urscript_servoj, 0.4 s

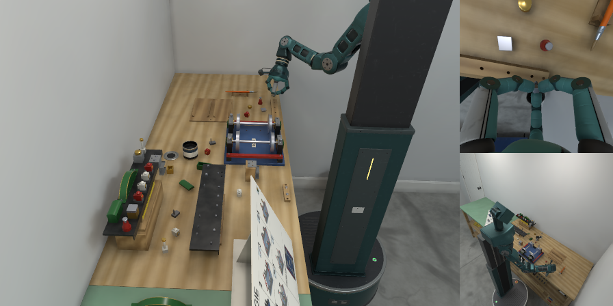R joints -42 23 75 37 -110 65, 352 330 58, 9 11 -99, 96 -29 5, 8, tips 0 -12 135, 10 6 135, -11 6 136. Torso joints 818. Base. Camera -1272 482 854, 81 3 -58, 5 -100 1
servoj([-0.7269, 0.3932, 1.3142, 0.6418, -1.9139, 1.1303])
rq_move(242)
set_thumb([0.000, -0.012, 0.135])
set_index([0.010, 0.006, 0.135])
set_middle([-0.011, 0.006, 0.136])
set_torso([0.818])
set_base([0.000, 0.000, 0.0000])

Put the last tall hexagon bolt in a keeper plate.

servoj([-0.7336, 0.2436, 1.6228, 0.3883, -1.9436, 0.5512])
rq_move(255)
set_thumb([0.000, -0.009, 0.133])
set_index([0.006, 0.003, 0.132])
set_middle([-0.005, 0.003, 0.132])
set_base([0.000, 0.000, -0.0004])
